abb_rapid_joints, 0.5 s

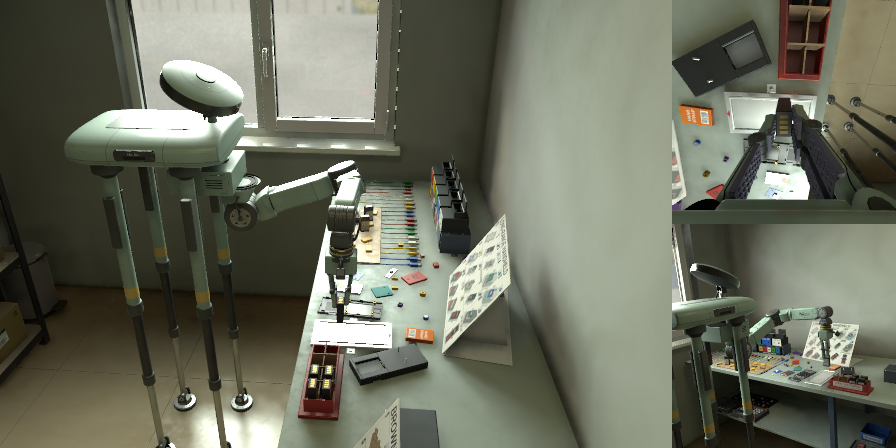R joints -5 110 83 97 69 95 -5, 572 -363 945, -1 1 -100, -100 -2 1, 19. Torso joints 609. Base. Camera 639 -1603 1809, -6 89 -46, 100 6 0
MoveAbsJ [-4.8,109.8,83.2,96.7,68.9,94.7,-5.3], vmax, fine, tool0;
g_MoveTo 19.4;
Set_torso [608.8];
Set_base [0.0,0.0,0.0];

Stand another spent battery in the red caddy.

MoveAbsJ [15.5,108.8,88.8,77.4,71.8,95.3,-2.8], vmax, fine, tool0;
g_MoveTo 14.7;
Set_base [0.1,-0.1,0.0];
